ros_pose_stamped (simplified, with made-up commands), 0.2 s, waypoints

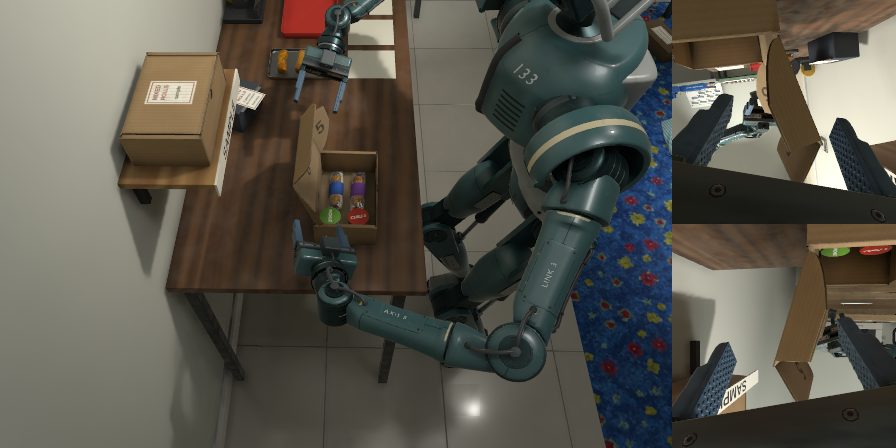R 473 -188 173, 30 87 -40, -95 22 -23, 84. L 486 155 157, 11 -94 -33, 94 -1 34, 80. Base. Camera 472 731 1078, -2 -54 -84, -100 6 -2
right_pose: {position: {x: 0.4734, y: -0.1881, z: 0.1733}, orientation: {x: -0.567, y: 0.614, z: 0.258, w: 0.484}}
right_gripper: {position: 0.0837}
left_pose: {position: {x: 0.4861, y: 0.1547, z: 0.1574}, orientation: {x: 0.646, y: 0.499, z: -0.298, w: 0.496}}
left_gripper: {position: 0.0799}
base: {forward: 0.0000, left: 0.0000, turn_left: 0.000}

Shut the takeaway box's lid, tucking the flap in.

right_pose: {position: {x: 0.4825, y: -0.1903, z: 0.1744}, orientation: {x: -0.634, y: 0.508, z: 0.257, w: 0.522}}
right_gripper: {position: 0.0877}
left_pose: {position: {x: 0.4863, y: 0.1551, z: 0.1493}, orientation: {x: 0.688, y: 0.383, z: -0.292, w: 0.544}}
left_gripper: {position: 0.0829}
base: {forward: 0.0000, left: 0.0001, turn_left: 0.000}
